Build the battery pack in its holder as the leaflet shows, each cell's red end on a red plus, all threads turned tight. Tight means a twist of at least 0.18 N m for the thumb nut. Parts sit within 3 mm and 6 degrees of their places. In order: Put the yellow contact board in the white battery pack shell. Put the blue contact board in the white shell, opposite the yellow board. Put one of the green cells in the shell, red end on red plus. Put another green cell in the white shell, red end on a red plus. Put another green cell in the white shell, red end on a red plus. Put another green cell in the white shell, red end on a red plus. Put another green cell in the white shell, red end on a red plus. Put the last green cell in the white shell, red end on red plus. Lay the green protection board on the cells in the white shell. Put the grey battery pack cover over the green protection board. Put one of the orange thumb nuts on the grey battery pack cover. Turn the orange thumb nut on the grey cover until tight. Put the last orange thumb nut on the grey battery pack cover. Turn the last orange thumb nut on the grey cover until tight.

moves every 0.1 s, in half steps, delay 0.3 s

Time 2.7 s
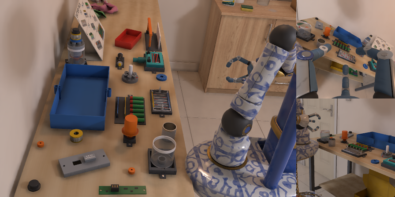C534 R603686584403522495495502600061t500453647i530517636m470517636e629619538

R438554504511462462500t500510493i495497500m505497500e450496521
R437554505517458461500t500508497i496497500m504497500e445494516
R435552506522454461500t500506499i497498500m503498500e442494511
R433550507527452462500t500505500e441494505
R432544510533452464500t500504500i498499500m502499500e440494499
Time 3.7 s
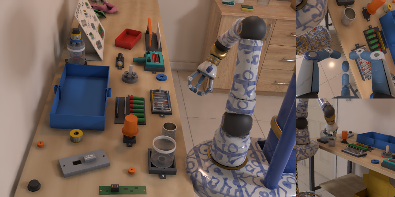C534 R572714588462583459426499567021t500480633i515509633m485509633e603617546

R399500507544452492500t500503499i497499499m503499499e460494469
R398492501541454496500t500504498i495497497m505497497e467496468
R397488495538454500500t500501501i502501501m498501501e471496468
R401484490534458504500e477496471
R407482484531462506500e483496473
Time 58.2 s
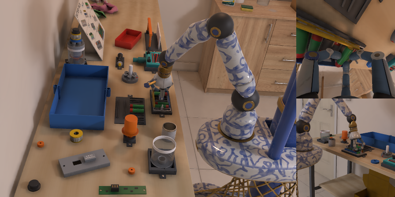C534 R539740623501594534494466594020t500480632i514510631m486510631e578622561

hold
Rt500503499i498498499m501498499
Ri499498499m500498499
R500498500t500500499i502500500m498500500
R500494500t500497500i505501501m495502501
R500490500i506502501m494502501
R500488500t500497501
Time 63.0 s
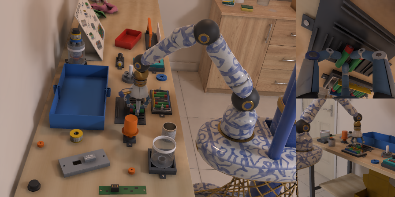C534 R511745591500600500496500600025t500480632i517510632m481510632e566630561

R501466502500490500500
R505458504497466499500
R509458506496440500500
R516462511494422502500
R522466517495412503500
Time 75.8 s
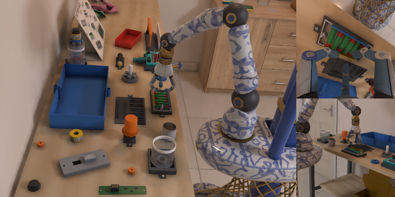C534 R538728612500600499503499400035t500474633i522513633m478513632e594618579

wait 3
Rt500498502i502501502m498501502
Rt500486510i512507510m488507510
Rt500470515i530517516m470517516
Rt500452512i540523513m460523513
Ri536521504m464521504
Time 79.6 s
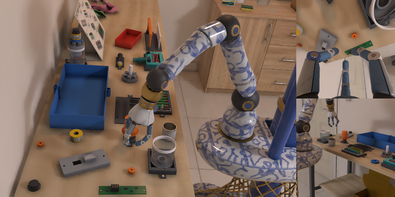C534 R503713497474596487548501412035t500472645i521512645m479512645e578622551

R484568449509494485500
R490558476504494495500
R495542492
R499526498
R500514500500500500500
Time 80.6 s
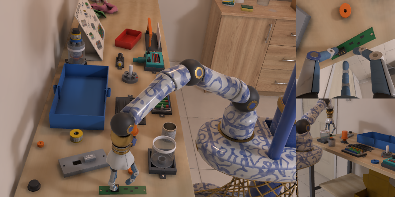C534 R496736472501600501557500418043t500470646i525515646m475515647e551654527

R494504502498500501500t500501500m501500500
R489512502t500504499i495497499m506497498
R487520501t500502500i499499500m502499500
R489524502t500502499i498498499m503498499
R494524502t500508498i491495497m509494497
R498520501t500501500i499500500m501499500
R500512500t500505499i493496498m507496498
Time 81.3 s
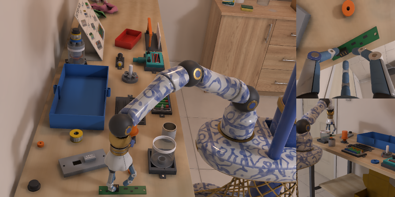C534 R494738472500600500557500418037t500473646i523514646m478513646e550656527

R500506500t500497502i504502502m495503502
hold
hold
R500500500
hold
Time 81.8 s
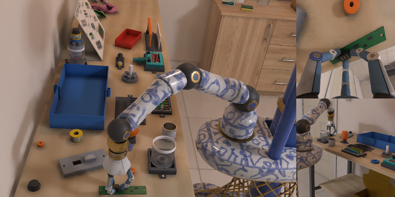C534 R493743472500600500557500418026t500477645i518511644m483510645e549658527

Rt500503499i498499500m502499500
Rt500509500i493496500m507496500
Rt500512500i490494500m510494500
Rt500501500i499499500m502499500
Rt500506497i492495496m509495496
Rt500511494i486492492m515491491
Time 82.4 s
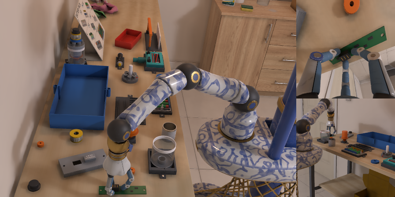C534 R493743472500600500557500418030t500478646i520512646m480512647e549658526

Rt500515493i481490490m519489489
R500498500i483491491
R500492500i484491491
R501478502
R501458502498502501500
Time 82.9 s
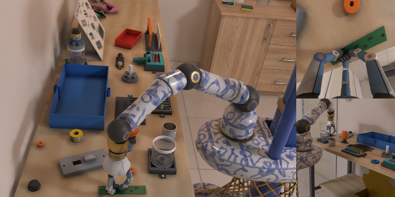C534 R493743472500600500557500418017t500484646i514508645m486508646e549658526

R500434504496508505500m516490490
R504412510494514506500
R509394518490518514500
R512386530484522520500
R519390552480524524500
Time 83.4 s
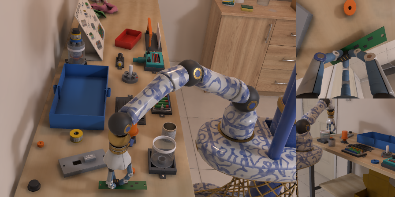C534 R493734473498600499555500417016t500484646i514508645m486508645e551654528

R523406571478526526500
R530430590482528523500
R536452605486528519500
R537476614493530507500
R536494617498532494500
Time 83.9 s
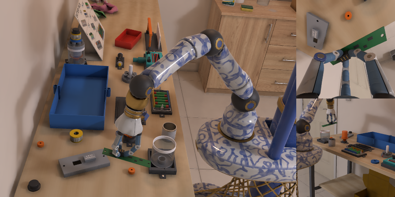C534 R496707483478596486538495408016t500484646i514508645m486508645e570628544

R535502615504532481500
R533500616506532472500
R531500617509532469500
R533500616509532466500
R534502618507534470500t500514493m515489490
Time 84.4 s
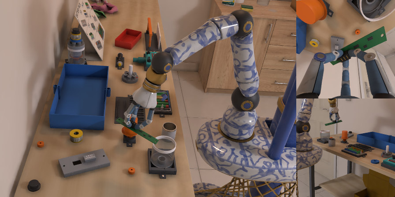C534 R506700513470595488510491401016t500484646i514508645m486508645e594615555

R531502620506534475500
R524500620504534481500
R516500622502534485500
R511502623501534490500
R511502626501534494500
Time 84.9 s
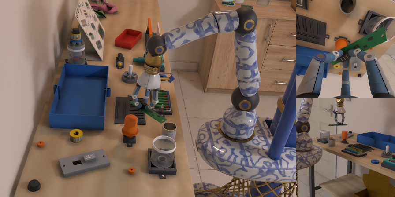C534 R516701544492600498478496403016t500484646i514508645m486508645e597614559

R516500622501532497500
R522500621502530499500
R531500620502530499500
R540504619502530499500
R546512615503528501500
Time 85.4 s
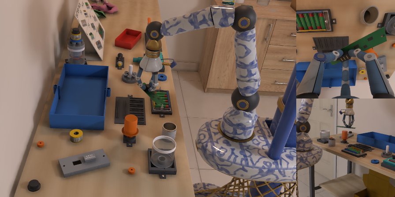C534 R521701577499600499448498414016t500484646i514508645m486508645e598614564

R550526606503526501500
R550550591502526499500
R547574574502524499500
R535588551502522499500
R521586529502518499500
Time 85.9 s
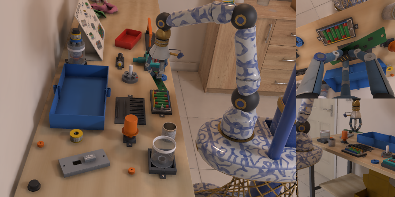C534 R532704607499600499428499431016t500484646i514508645m486508645e599615569

R509572514502512499500
R503554505502508499500
R500534500500504500500
R501520497500502500500
R502510499
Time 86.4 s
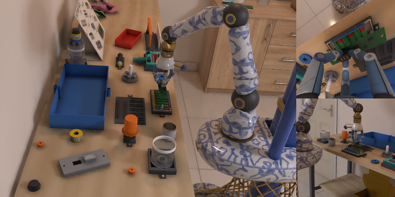C534 R540724619500600499416500445016t500484646i514508645m486508645e594618577

R500504500
hold
hold
hold
R497500499503500501500i486491492m515488491
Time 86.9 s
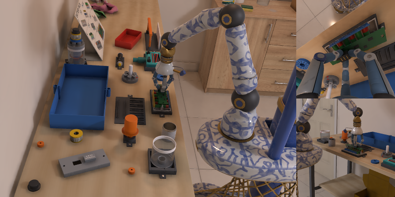C534 R541730619500600500415500447016t500484646i514508645m486508645e591619579

R493504500504498500500
R494506499503498498500
R497508499
R500510500
R500510500
R500512500
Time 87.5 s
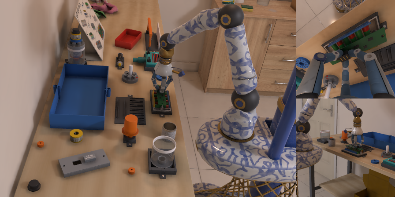C534 R539731619501600502416502446016t500484646i514508645m485508646e590619578

R500512500
R500512500
R500510500
R500500500
Ri488492494m517489490
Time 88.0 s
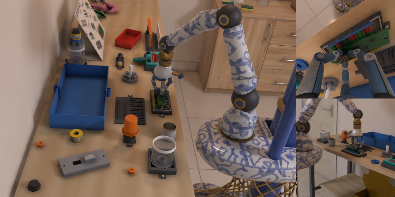C534 R539734619501600502416502446016t500483646i513507644m485507646e589620580

R500500500
hold
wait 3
R500502500500498500500
hold
R498502501
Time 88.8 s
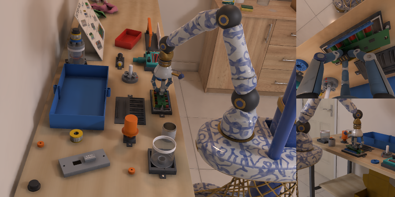C534 R539734619501600502416502446016t500483646i513507644m485507646e589620580

R498504501500502500500t499515492i489492494
R499504498
hold
hold
R501502497500498500500
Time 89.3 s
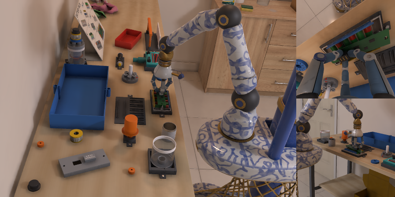C534 R539734619501600501416501446016t500483646i513507644m485507646e589620580

R502504499
R503504501500502500500
hold
R501504502
R500504500502498499500
R498504501502496499500
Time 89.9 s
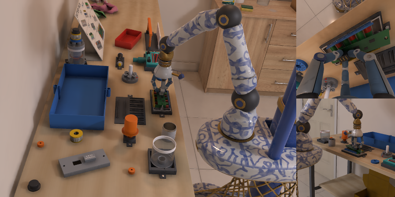C534 R540734619501600501416501446016t500484646i513507644m485507646e589620580

hold
hold
Rt499515492i490492495m518489489
hold
R500504500
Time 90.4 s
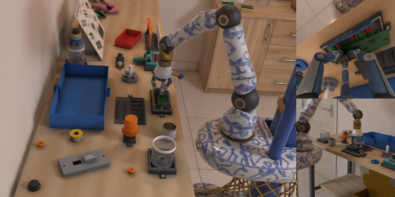C534 R539734619501600502417502445016t500484646i513507644m485507646e588620580

R500504500500502500500
R500506500t499515492
R500510500t499515492i491492495
R500514500t499515492
R500500500t499514492
R500498500500500500500t499514493
Rt499515492
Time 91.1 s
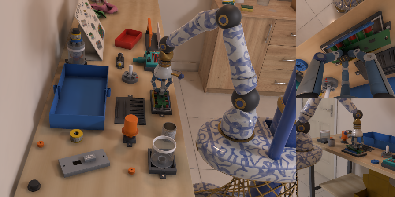C534 R539735619501600502416502446016t500484645i513507644m485508646e588620580

Rt499515492
Rt499515492
Rt499515492
R500500500t499515492
R500502500t499515492
R498502501500498500500t499515492
R498502501500500500500t499515492m518488489
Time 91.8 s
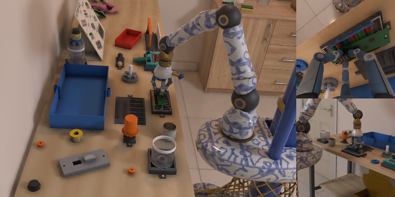C534 R539734619501600502416502446016t500484645i513507645m485508646e589620580

R498500501501502502500t499515493
R497500499t499515493
R498500497500500500500t499515493
R500500496500498500500t499515492i490493495
R501500497500496500500t499515492
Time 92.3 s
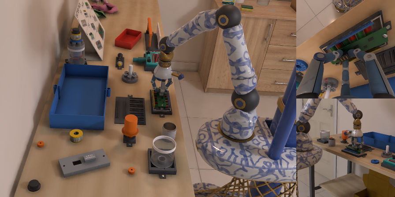C534 R539735619500600502416501446016t500484646i514507645m486508646e588620580

R503500501500500500500t499515492
R504500502t499515492
R502500503500502500500t499515492
Rt499515492
R498500501500498500500t499515492
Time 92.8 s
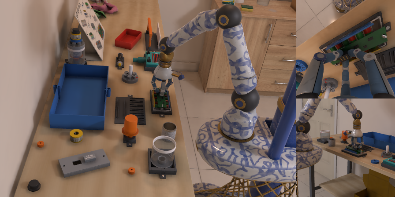C534 R540735619501600502416502446016t500484645i514507645m486508646e589620580

R497500499500496500500t499515492m517487488
Rt499515492
Rt499515492
Rt499515492
Rt499515492
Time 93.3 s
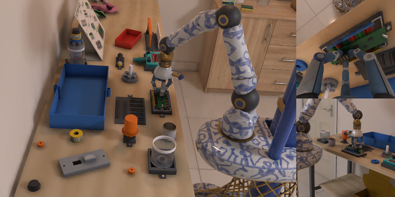C534 R540735619501600502416502445016t500484645i514507645m486508646e588620580

Rt499515492
Rt499515492
R500502500500502500500t499515492
R500506500t499515492
R500510500t499515492
Rt499515492i490494494
R500498500t499515493m516488490
Rt499514493i490494495
Rt499514493m517487489
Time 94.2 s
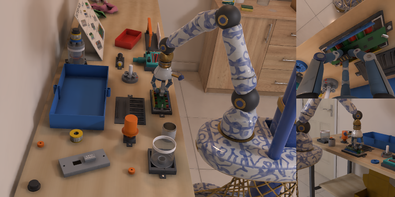C534 R540736619501600502416502446016t500484645i514507645m486508645e588621580

Rt499515492m517487488
Rt499515492
Rt499515492
Rt499509496i494496497m510492494
Rt500501500i499500500m501499500
R500498500t500499500i501500500m499500500
R500496500t500498500i501501500m499501500
R500496500t500498499i502501499m499501499
R500492500t500498500i502501500m498501500
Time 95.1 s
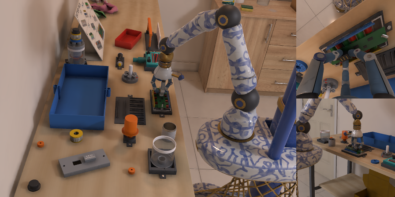C534 R540736619501600502416502446018t500483646i514508646m485509646e588620580

R500482500t500491500i508505500m493504500
R500468500t500489501i510506501m490505501
R498448497i509506501
R494426490
R484410475499502503500m498502500
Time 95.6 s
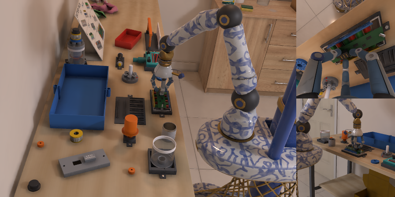C534 R540733619501600502416502446030t500476646i519511646m480511646e589620579

R469406451m499501500
R454420427498502501500
R446446407497502499500
R443470394497502502500
R440486389499504506500
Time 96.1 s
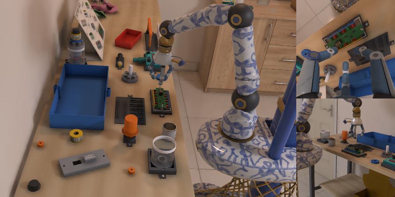C534 R535711612499600502415500447045t500469647i526515646m473515647e597616572

R438496390499504510500
R437500389498502515500
R440500389498502520500
R441500391497504525500
R440500389495504529500
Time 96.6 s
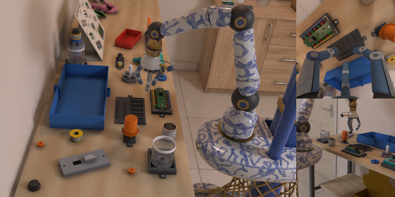C534 R518706584494600502414496449045t500469647i526515646m473515647e596615565

R438500390493502533500
R439500392489502535500
R439502392486502535500
R439500392486502523500
R435500390487500506500
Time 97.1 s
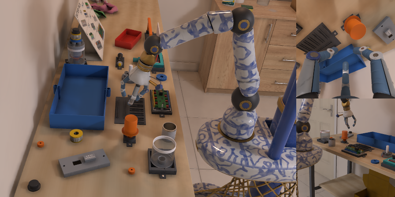C534 R500705555470595500416473452045t500469647i526515646m473515647e595615560

R433504391491500486500
R432510392498502471500
R436524398504502462500
R443544410506500461500
R452562424507500462500
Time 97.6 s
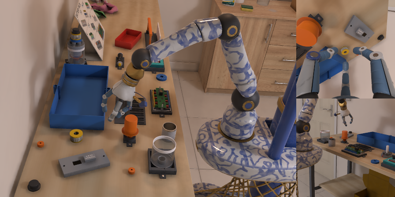C534 R483706525465593492417465456045t500469647i526515646m473515647e582620554

R465580449508502471500
R478586469507502481500
R489570486504500491500
R494550494500500496500
R497532499
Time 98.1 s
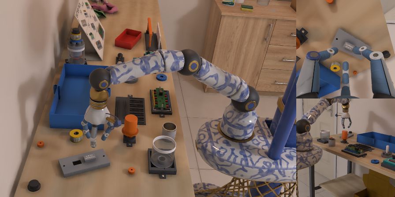C534 R471721506497600499410497457045t500469647i526515646m473515647e550650538

R500520500
R501510502
hold
hold
R500500500
